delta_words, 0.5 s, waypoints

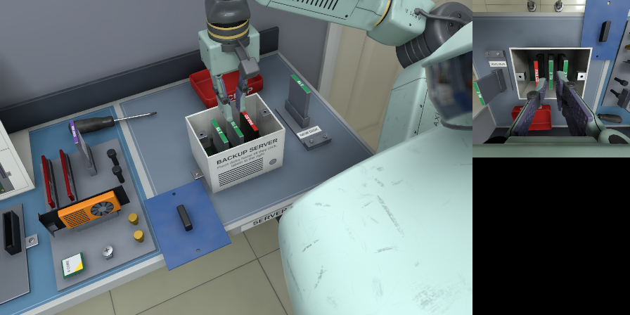R -26 451 506, -1 100 0, -91 -1 -41, 18. Camera 611, -3 77 64, 100 4 0

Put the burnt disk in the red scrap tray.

R right 30 down 40 away 15 tipaway 0
